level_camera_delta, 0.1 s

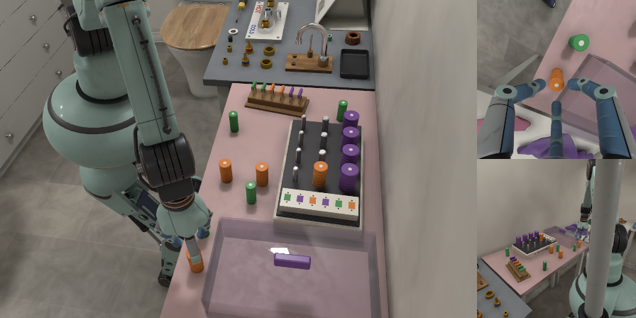R -143 720 434, -1 100 0, 98 1 -18, 41, tips 0 -28 147, 25 14 146, -25 14 146. Base. Camera 814, -5 74 67, 100 7 0

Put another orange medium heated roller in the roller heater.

R500505500500500500498t500502500i498499500m502499500
